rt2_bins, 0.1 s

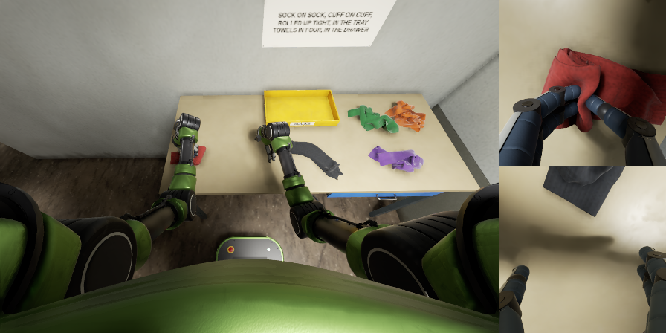R 604 -72 877, 0 0 -100, -86 -51 0, 126, tips 0 -75 145, 12 74 147, -12 74 147. L 586 305 857, 0 -7 -100, -10 99 -7, 6, tips 0 12 145, 12 -11 146, -12 -11 147. Base. Head 0 63. Camera 98 1 1674, 45 0 -89, 0 -100 0

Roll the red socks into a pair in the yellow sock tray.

0 128 128 128 128 128 128 0 128 128 128 128 128 128 128 128 128 128 128 128 128 128 128 216 128 136 129 128 120 128 128 120 128 128 128 128 128 128
